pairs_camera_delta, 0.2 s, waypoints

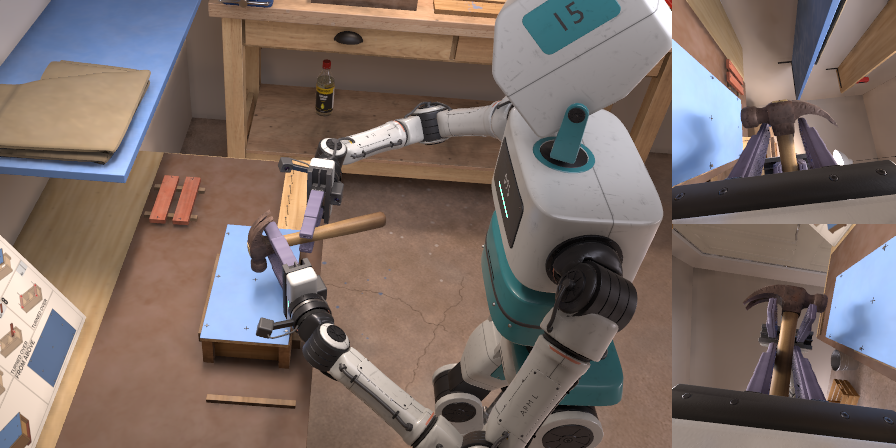R -54 28 1359, -16 66 -73, -5 73 68, 25. L -119 30 1356, -40 -66 64, 4 -70 -71, 47. Base. Camera 1974, 6 -75 -66

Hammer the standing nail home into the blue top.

R: position x=+0 y=-1 z=-1 rotation rx=-0.4 ry=-0.5 rz=+0.5 grip=-25 | L: position x=-2 y=+1 z=-2 rotation rx=-1.1 ry=+2.7 rz=+2.0 | base forward=+0 left=+0 turn_left=+0.0
